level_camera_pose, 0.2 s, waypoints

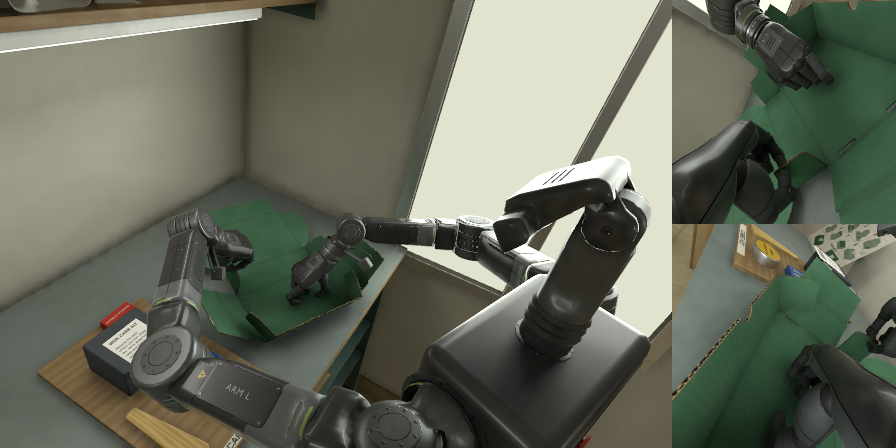R 35 772 723, -1 100 0, -84 0 -53, 28, tips 17 17 106, 16 76 107, 6 43 74, -10 40 66, -22 39 60. L -155 704 740, -17 95 25, -83 0 -56, 0, tips 17 -37 106, 19 -51 108, 6 -43 71, -10 -40 63, -21 -39 57. Base. Camera 1621, 8 58 81, 99 -14 0
R509693431499600500416500447028t500500500i500500500m500500500r500500500l500500500 L461676435483595525417500444000t500500500i500500500m500500500r500500500l500500500 B500500500

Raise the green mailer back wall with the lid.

R509696431500600500415500447030t500498501i499502501m501501500 L465676429479593531417500444000t504476483i506522480m500500498r500500498l501500498
